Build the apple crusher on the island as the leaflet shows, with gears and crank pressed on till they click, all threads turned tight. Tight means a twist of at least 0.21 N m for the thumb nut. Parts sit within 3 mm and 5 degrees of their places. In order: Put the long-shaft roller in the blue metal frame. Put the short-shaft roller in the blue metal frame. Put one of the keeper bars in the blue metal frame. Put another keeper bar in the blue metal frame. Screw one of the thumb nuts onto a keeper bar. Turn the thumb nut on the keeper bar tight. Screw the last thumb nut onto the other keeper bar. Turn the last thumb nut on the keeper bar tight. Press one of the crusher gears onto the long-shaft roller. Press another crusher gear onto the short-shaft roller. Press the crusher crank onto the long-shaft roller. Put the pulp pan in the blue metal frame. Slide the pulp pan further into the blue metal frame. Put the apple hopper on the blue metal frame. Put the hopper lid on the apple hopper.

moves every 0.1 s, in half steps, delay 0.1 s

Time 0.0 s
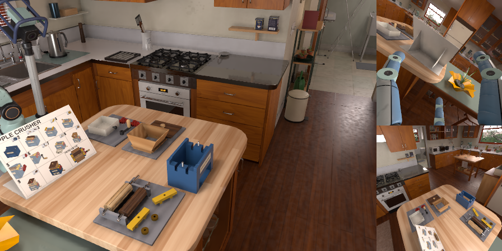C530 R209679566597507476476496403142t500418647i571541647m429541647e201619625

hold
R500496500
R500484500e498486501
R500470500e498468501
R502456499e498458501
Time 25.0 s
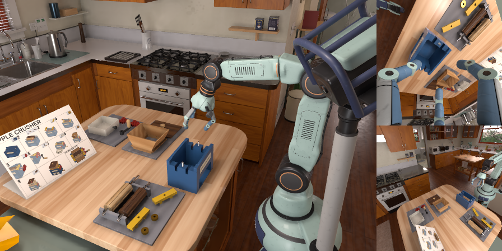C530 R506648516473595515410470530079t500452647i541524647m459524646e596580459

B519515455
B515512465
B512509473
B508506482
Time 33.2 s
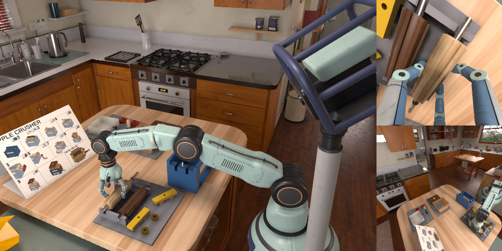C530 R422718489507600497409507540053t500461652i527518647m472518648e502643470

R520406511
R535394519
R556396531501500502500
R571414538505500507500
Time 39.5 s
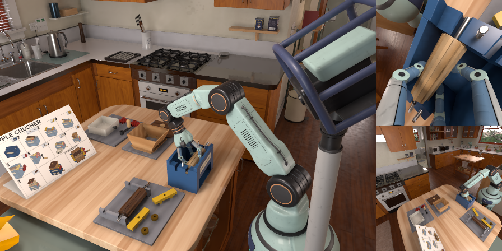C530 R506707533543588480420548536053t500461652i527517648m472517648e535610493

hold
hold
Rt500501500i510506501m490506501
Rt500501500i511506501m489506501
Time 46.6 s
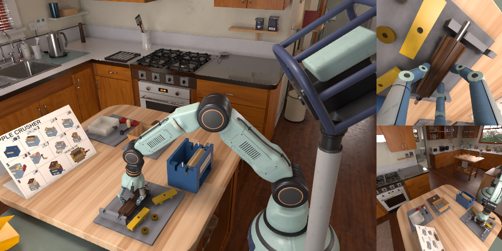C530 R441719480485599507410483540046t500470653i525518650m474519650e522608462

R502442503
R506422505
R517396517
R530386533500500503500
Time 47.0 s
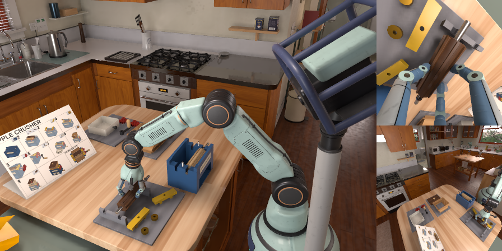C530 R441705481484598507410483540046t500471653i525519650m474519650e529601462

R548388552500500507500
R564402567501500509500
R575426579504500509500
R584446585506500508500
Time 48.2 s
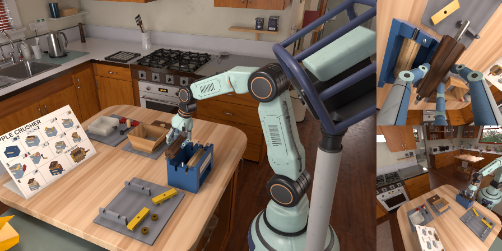C530 R491680528476597510412474540046t500471653i525519650m474519650e564585467

R515516511502500499500
hold
hold
hold
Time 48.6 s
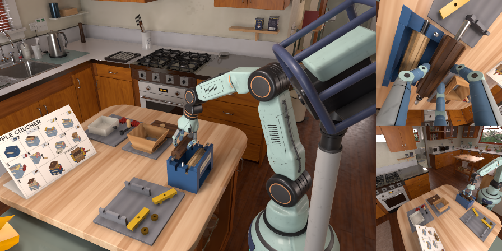C530 R494683531477597510412474540046t500471653i525519650m474519650e564585467

hold
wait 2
R504506509497500500500
R508516519492500499500
R509520523488500496500
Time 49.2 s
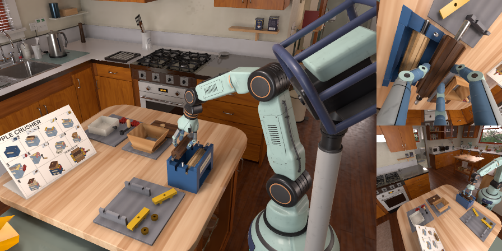C530 R494683531477597510412475540046t500471653i525519650m474519650e563585468

R509518523488500496500
R509516520492500499500
R509514516493500497500
R504506509
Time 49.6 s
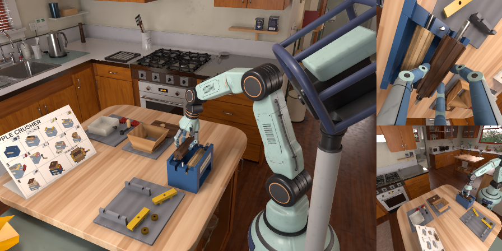C530 R496688536479598501411480542046t500471653i525519650m474519650e559588476

hold
hold
hold
hold
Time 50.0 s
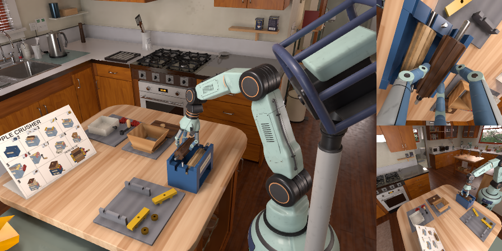C530 R496689537480598500411482542046t500471653i525519650m474519650e559589476

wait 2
R502500499
R502504499498500501500
R502508499
R502510499
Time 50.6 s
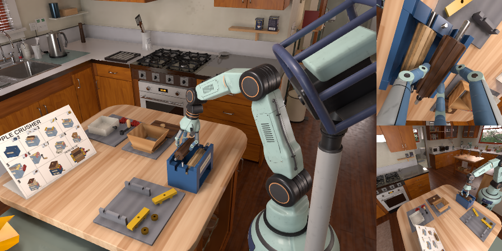C530 R496690537479598499411482542046t500471653i525519650m474519650e559589476

R501510502
R502508503
R502508503
R502508503
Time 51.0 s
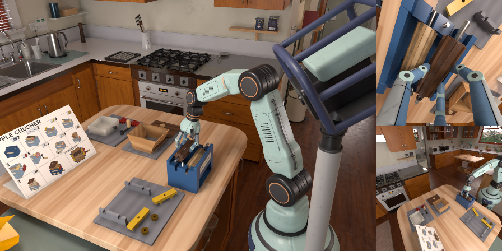C530 R497692537479598499411482542046t500471653i525519650m474519650e558589478

R501508502
R502508499504500499500
R499508496508500497500
R498506494509500496500
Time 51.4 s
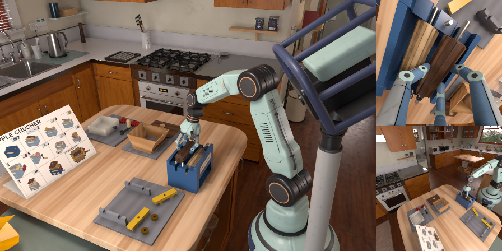C530 R497695538480598500411481542046t500471653i525519650m474519650e557590478

R498506497508500497500
R499508496506500498500
R500510497505500497500
R499510498
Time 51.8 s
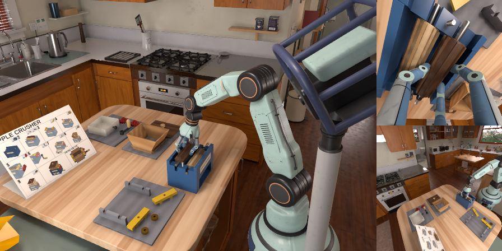C530 R497697537482598506411481541046t500471653i525519650m474519650e557589477

R500510500
R500510500
R502506499
hold
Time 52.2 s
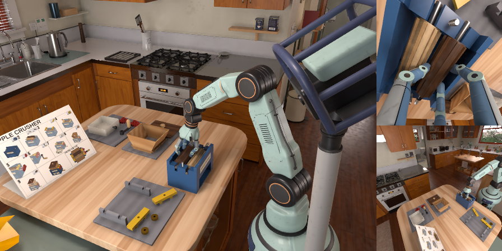C530 R496699537483598507411482541046t500471653i525519650m474519650e556590477

hold
Rt500501498i510505500m490506500
Rt500487497i516509500m484509500
Rt500490496i517509500m483509500
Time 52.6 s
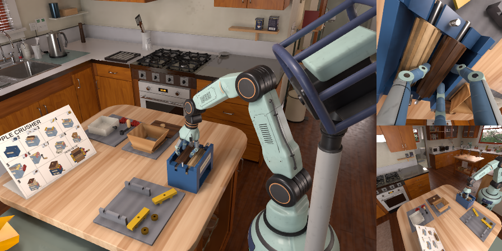C530 R497700537483598507411482541057t500469651i531523650m468523650e556590477

Rt500490496i517509499m483509499
R500504500t500483497i507504499m492504499
R498502501t500476498
Rt500471501i498502500m502503499
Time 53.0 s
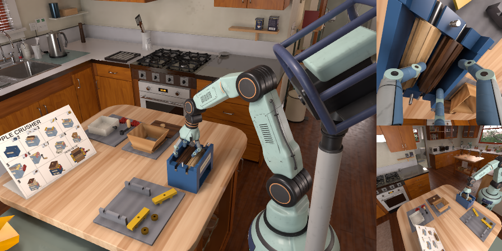C530 R497699537483598507410482541078t500461646i543526650m456527650e556590477

Rt500480502i494503500m506504499
Rt500484503i490506500m510506499
Ri488508500m513509500
Ri489509500m512510501
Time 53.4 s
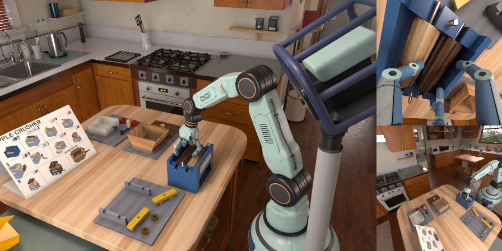C530 R496698537483598507410482541073t500457648i537525650m461525649e556590477

hold
R500506500
R500498500
R502486499
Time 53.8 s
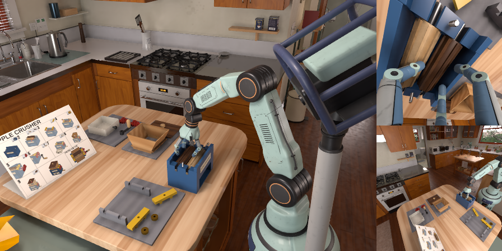C530 R497698537484598507410482541066t500457649i529527650m470527650e556590477

R504476499
R503464498t500490500i514497500m485497499
R501444494i518493499m481492498
R495426482498502501500t500498500i513494498m487493498
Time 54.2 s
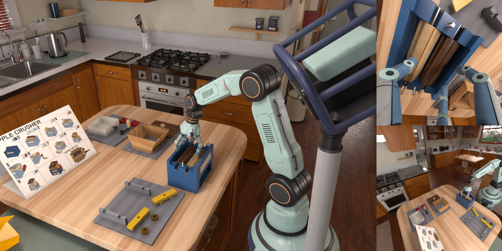C530 R498692536483598507410482541083t500441649i534529650m465529650e558588475

R481442469497502502500i504498497m496498498
R482476478m501500498
hold
Ri500500499
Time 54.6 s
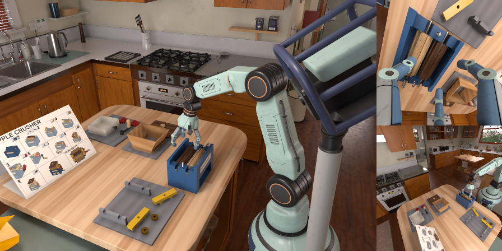C530 R495682532482598506411481542089t500440649i542524647m458524647e562586470

hold
hold
R489484488498500501500t500508497i493496500m507496500
R475472471t500512497i490494500m510494500
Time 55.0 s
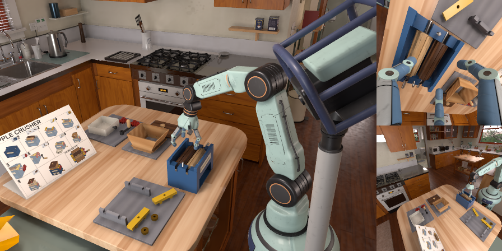C530 R495682532482598506411481542088t500440649i542524647m458524647e562586470

R459482448498502504500t500511498i490494500m510494500
R442502428497504507500t500510499i496497500m505497500
R433520415500504507500t500512500i497498500m504498500
R431530409501504509500t500512500
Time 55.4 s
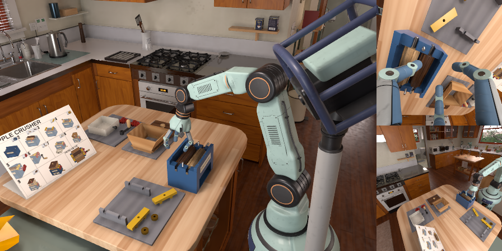C530 R482680517479598506413478544062t500457647i532519647m468519647e561585465

R433538405500504510500t500506499i488493497m511493497
R437542407499504508500t500504500i499499500m501499500
R438546409493502505500
R438548409486502500500m496503501
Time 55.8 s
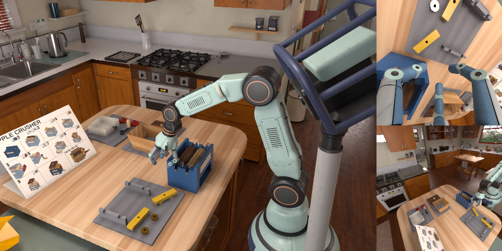C530 R468689497474596505415475547051t500464647i528516646m472516646e555587462

R440552408479500495500
R443554408474498491500
R446556409473498490500
R449556414475498488500
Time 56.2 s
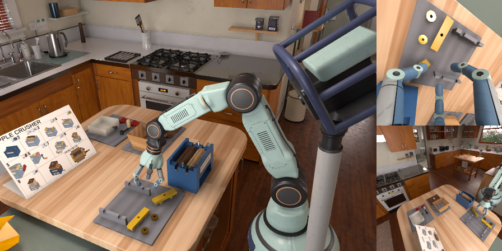C530 R457699479479597492414486550053t500465647i530517647m470517647e544592462

R458554422479498488500
R465550436484498491500
R477542457491498494500
R488530476496500498500
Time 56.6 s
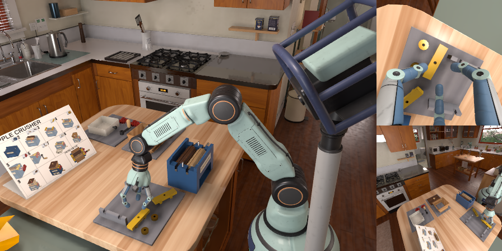C530 R449711463487597479413499550054t500465647i530517647m470518647e530601462

R495514489
R499506496498500501500
hold
R501500502
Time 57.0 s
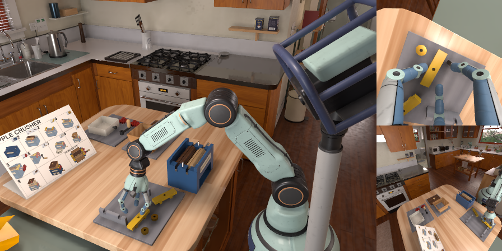C530 R448714461487597478413500550054t500465647i530517647m470518647e527603461

hold
hold
hold
R503524505
R506548508
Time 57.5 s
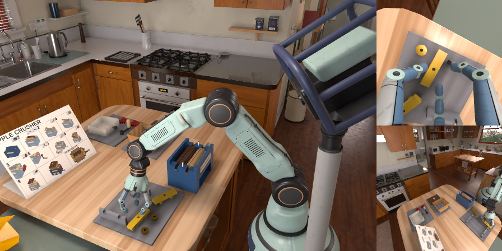C530 R448713461487597478413500550054t500465647i530517647m470518647e527603461

R503552508
R502540503
R501528502
R500520500
